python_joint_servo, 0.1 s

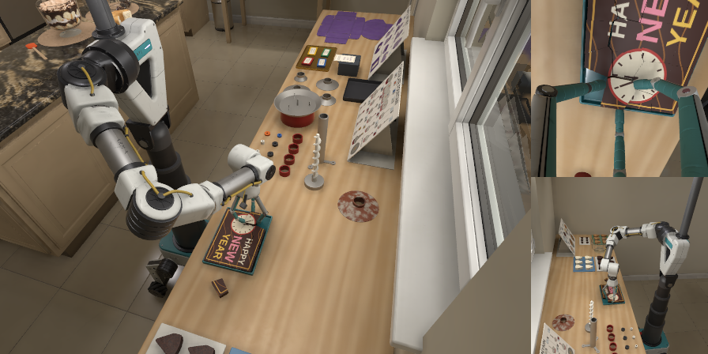R joints 68 39 -102 105 -114 70 90, 385 -98 32, 0 1 -100, -95 32 0, 49, tips 0 -30 199, 26 16 199, -28 17 199. Torso joints 470. Base. Camera 703 -763 1002, -25 65 -72, 95 31 -5
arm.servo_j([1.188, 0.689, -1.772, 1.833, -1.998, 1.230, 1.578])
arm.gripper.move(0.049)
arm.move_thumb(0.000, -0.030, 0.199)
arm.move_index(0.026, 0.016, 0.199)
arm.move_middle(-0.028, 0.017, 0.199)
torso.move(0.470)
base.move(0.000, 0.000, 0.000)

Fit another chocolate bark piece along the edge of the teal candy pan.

arm.servo_j([1.180, 0.696, -1.759, 1.779, -1.913, 1.218, 1.493])
arm.gripper.move(0.035)
arm.move_thumb(0.000, -0.025, 0.198)
arm.move_index(0.019, 0.011, 0.197)
arm.move_middle(-0.021, 0.013, 0.198)
